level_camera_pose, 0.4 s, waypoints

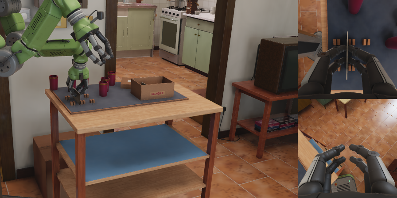R -134 285 1225, 61 78 -14, -26 2 -97, 10, tips 18 -13 147, 18 13 146, -18 13 146, -18 -13 146. L -317 561 1667, -16 94 31, 89 0 45, 1, tips 18 8 147, 18 -9 147, -18 -9 147, -18 8 147. Base. Camera 618, 2 33 94, 100 -6 0
R466571556561578486474502403010t500500500i500500500m500500500r500500500 L421640667484594531589500545001t500500500i500500500m500500500r500500500 B500500500

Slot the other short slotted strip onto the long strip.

Rt500500499m500500501r500500501 L421635667484594531589500545000t500476485i500534477m500534478r500467478
